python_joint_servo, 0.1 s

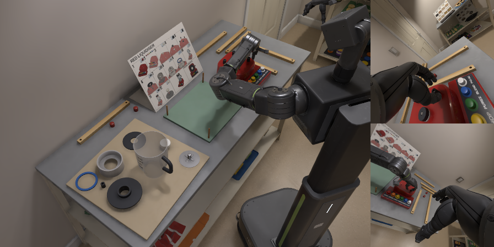R joints 146 51 -110 114 107 -72 42, 449 -157 1285, 0 0 -100, 94 35 0, 81, tips 13 -10 103, 18 89 104, 3 90 105, -11 90 102, -24 88 86. L joints 65 24 -65 87 51 -58 20, 625 3 1004, 14 -10 -99, -78 60 -17, 26, tips 13 -20 104, 20 -58 106, 5 -58 105, -9 -34 56, -18 -33 50. Torso joints 763. Base. Camera -616 783 2051, 64 -20 -74, -32 -95 -1
right.servo_j([2.552, 0.897, -1.912, 1.993, 1.864, -1.252, 0.731])
right.gripper.move(0.081)
right.move_thumb(0.013, -0.010, 0.103)
right.move_index(0.018, 0.089, 0.104)
right.move_middle(0.003, 0.090, 0.105)
right.move_ring(-0.011, 0.090, 0.102)
right.move_little(-0.024, 0.088, 0.086)
left.servo_j([1.142, 0.422, -1.127, 1.513, 0.891, -1.005, 0.353])
left.gripper.move(0.026)
left.move_thumb(0.013, -0.020, 0.104)
left.move_index(0.020, -0.058, 0.106)
left.move_middle(0.005, -0.058, 0.105)
left.move_ring(-0.009, -0.034, 0.056)
left.move_little(-0.018, -0.033, 0.050)
torso.move(0.763)
base.move(0.000, 0.000, 0.000)

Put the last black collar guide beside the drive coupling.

right.servo_j([2.545, 0.900, -1.916, 1.985, 1.861, -1.248, 0.720])
left.servo_j([1.144, 0.412, -1.129, 1.495, 0.894, -1.001, 0.346])
left.gripper.move(0.025)
left.move_thumb(0.012, -0.020, 0.104)
left.move_middle(0.005, -0.059, 0.105)
left.move_ring(-0.009, -0.033, 0.056)
left.move_little(-0.017, -0.033, 0.049)
base.move(-0.031, 0.042, -0.073)
